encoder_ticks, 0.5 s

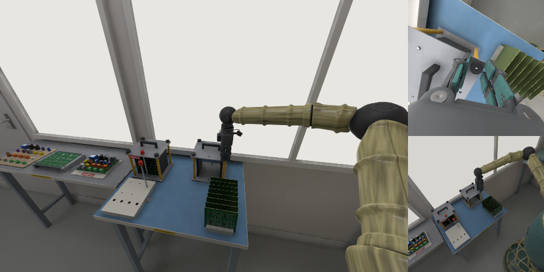R joints 119 50 57 99 107 78 148, 765 -315 1063, -1 0 -100, -96 28 1, 32. Torso joints 680. Base. Camera 138 -25 1555, 85 -23 -48, -26 -97 0
3403,2621,2699,3172,3268,2940,3728,32,680,0,0,2048

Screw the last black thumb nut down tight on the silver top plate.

3374,2633,2746,3172,3249,2968,3099,32,678,0,0,2048
